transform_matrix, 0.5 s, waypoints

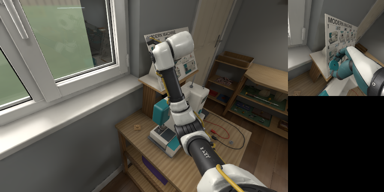R 538 -455 1141, 33 -3 -94, 65 -71 25, 37, tips 15 20 124, 24 71 125, 6 73 125, -9 41 62, -22 40 56. Base. Head -33 34. Camera 100 -52 1415, 66 -45 -61, -54 -84 4
matrix: 0.681 0.653 0.332 0.538 0.700 -0.714 -0.030 -0.455 0.218 0.253 -0.943 1.141; gripper: 0.037; thumb: 0.015 0.020 0.124; index: 0.024 0.071 0.125; middle: 0.006 0.073 0.125; ring: -0.009 0.041 0.062; little: -0.022 0.040 0.056
base: 0.000 0.000 0.000
head: -0.574 0.593

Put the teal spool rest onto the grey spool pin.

matrix: 0.837 0.526 0.153 0.507 0.537 -0.843 -0.042 -0.575 0.107 0.118 -0.987 1.124; gripper: 0.022; thumb: 0.014 0.024 0.124; index: 0.023 0.070 0.125; middle: 0.006 0.072 0.125; ring: -0.010 0.041 0.062; little: -0.021 0.040 0.056
head: -0.572 0.593
